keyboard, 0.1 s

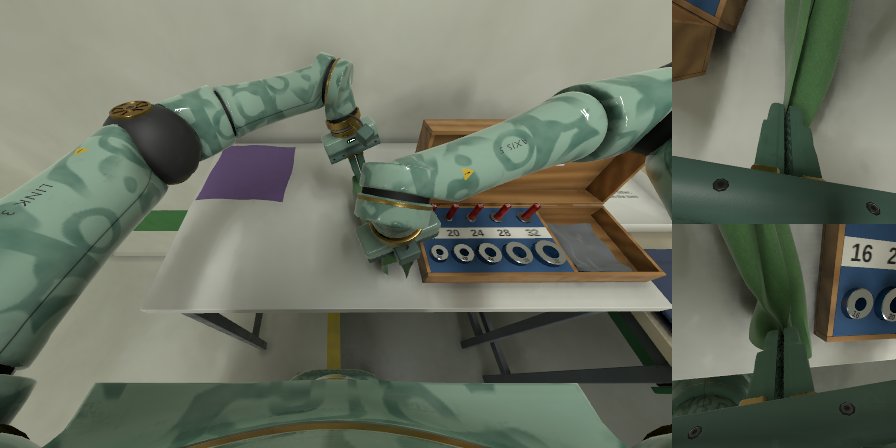R 116 372 205, 26 95 20, 92 -30 26, 3. L 63 371 405, 34 93 -14, -92 30 -25, 3. Base. Head 0 54. Camera 479, 0 81 58, 100 0 0

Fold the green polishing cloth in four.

R> a5 f3 s1 L> a5 f3 s1
